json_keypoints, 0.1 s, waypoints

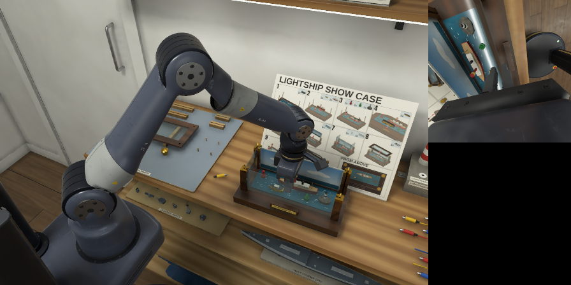R 424 -355 99, -1 0 -100, -100 -3 1, 12. Base. Camera -258 -539 877, 64 40 -66, 48 -88 -6
{"arm": {"points": [425.7, -354.5, 219.1, 440.3, -354.2, 98.9, 408.0, -355.1, 99.3]}, "base": [0.0, 0.0, 0.000]}

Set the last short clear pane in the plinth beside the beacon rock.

{"arm": {"points": [426.1, -353.8, 244.4, 441.5, -353.8, 124.3, 409.3, -354.8, 124.5]}, "base": [0.0, -0.8, 0.000]}
